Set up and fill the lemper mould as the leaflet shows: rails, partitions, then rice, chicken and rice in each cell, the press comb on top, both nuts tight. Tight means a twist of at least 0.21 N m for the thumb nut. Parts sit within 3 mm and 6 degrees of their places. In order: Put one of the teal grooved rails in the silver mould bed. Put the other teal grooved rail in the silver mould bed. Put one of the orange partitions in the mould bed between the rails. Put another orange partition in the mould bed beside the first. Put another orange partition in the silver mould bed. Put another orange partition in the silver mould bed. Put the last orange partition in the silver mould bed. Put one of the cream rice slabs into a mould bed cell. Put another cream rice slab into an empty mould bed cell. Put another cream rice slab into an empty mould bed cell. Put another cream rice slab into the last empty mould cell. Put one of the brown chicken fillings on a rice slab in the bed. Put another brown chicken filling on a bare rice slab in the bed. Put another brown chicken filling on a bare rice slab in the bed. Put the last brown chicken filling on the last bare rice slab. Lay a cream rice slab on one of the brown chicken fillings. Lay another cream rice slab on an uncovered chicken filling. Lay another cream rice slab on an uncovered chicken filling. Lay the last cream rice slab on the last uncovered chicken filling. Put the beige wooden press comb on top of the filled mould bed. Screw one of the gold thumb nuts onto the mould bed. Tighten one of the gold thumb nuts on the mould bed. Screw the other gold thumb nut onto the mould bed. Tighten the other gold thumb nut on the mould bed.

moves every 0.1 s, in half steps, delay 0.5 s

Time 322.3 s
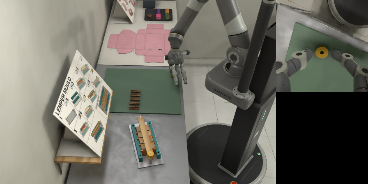C543 R551811623500600500530500404040t500467676i530625657m500530678r470625657e595655610

Rt500512500m500488500
Rt500509500m500492500
Rt500504499i500499501m500495499r500498502
Rt500505498i500495505m500492497r500493506
Ri500491507
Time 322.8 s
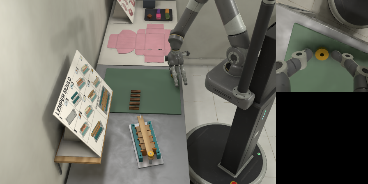C543 R552811623500600500530500404037t500469676i530625657m500529678r470625657e595655610

Rt500506498i500491507m500491497r500492506
R500498500i500492506r500492506
R500494500i500492506r500492506
R500486500i500492505r500492505
